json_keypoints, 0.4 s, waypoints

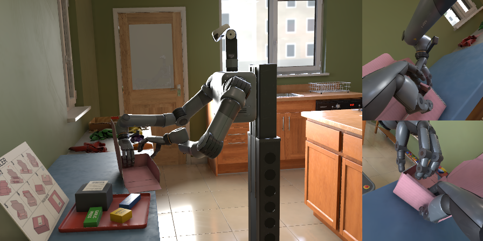R 596 -89 828, -2 11 -99, -20 97 12, 3, tips 17 49 120, 25 68 124, 6 69 123, -15 69 120. L 505 -77 884, 54 -17 -83, -78 26 -56, 52, tips 17 -12 123, 27 -81 125, 6 -81 125, -16 -81 121. Base. Camera 485 1763 1351, -9 -98 -16, -99 10 -4
{"right": {"points": [598.7, -102.3, 947.2, 598.3, -99.9, 826.7, 593.7, -77.3, 829.4], "thumb": [17.0, 48.8, 119.9], "index": [25.5, 68.2, 123.8], "middle": [5.6, 68.7, 123.2], "ring": [-14.5, 68.8, 120.4]}, "left": {"points": [440.3, -55.6, 983.0, 476.3, -67.1, 863.5, 533.0, -86.0, 904.4], "thumb": [16.6, -12.2, 123.4], "index": [26.7, -81.0, 124.7], "middle": [5.6, -81.3, 124.7], "ring": [-15.7, -81.2, 120.9]}, "base": [0.0, 0.0, 0.000]}

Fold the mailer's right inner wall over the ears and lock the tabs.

{"right": {"points": [598.7, -102.6, 943.3, 598.0, -98.7, 823.0, 594.0, -79.0, 825.3], "thumb": [20.0, 59.6, 115.1], "index": [25.5, 57.3, 120.8], "middle": [5.6, 63.7, 121.2], "ring": [-14.5, 65.7, 119.4]}, "left": {"points": [441.0, -57.8, 977.0, 477.0, -69.3, 857.5, 533.8, -88.2, 898.4], "thumb": [16.5, -12.0, 123.4], "index": [26.3, -81.3, 124.7], "middle": [5.6, -81.4, 124.7], "ring": [-16.0, -81.3, 120.9]}, "base": [-0.1, 0.0, 0.000]}
